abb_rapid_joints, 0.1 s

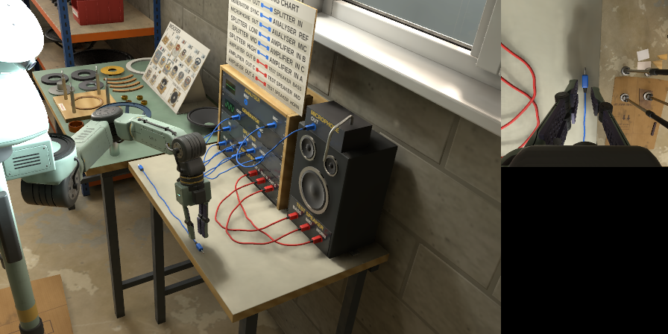R joints -56 86 78 134 -98 -88 12, 565 -117 51, 0 -23 -97, -100 1 0, 21. Torso joints 617. Base. Camera 69 -1115 954, 47 71 -52, 86 -51 7
MoveAbsJ [-55.5,86.4,78.4,133.5,-98.1,-88.1,11.9], vmax, fine, tool0;
g_MoveTo 21.0;
Set_torso [616.5];
Set_base [0.0,0.0,0.0];

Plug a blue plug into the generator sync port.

MoveAbsJ [-56.3,84.7,80.4,134.1,-95.9,-87.0,12.5], vmax, fine, tool0;
